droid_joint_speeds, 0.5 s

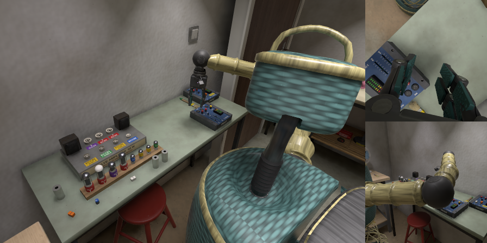R joints 114 62 81 107 113 97 -84, 660 -320 151, -10 12 -99, 75 66 0, 50. Torso joints 487. Base. Camera -89 347 741, 64 -50 -59, -59 -81 5

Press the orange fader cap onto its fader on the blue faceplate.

[0.21, -0.30, 0.04, 0.17, -0.03, 0.04, 0.82, 0.40, -0.003, 0.000, 0.000, 0.000]
